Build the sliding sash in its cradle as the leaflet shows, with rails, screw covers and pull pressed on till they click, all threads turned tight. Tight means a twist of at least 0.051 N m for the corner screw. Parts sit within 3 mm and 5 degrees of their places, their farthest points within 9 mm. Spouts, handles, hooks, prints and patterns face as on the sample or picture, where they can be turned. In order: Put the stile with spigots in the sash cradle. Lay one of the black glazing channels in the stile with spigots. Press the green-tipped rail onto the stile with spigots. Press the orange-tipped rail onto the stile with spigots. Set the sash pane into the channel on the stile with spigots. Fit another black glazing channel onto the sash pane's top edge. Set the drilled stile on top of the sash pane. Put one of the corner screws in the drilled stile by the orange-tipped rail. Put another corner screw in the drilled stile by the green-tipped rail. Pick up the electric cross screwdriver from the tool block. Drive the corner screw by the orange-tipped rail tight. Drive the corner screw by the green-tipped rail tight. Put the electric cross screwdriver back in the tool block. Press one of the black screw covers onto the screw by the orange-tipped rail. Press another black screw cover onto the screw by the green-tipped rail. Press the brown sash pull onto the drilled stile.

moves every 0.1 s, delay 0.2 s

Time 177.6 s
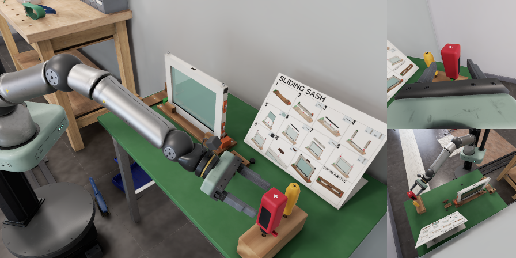C539 R535636353583527452450500413076e411594425

R509514493
R512520491
R513519492
R512517493
R508512495
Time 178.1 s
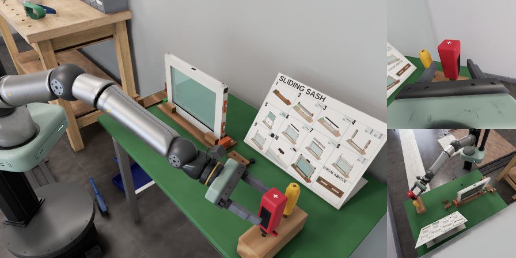C539 R538642351583527452450500414076e413602423

R506509496
R505508497
R503505498
hold
hold
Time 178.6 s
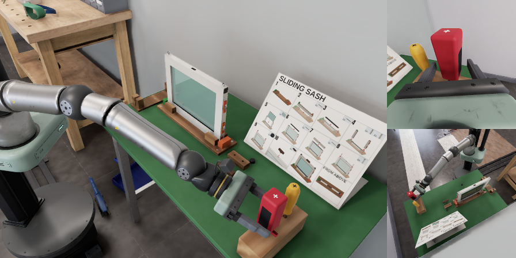C539 R543649348583527452450500414076e416615420

R500500500500500500460
R500500500500500500460
R500500500500500500460
R500500500500500500490
R500500500500500500490
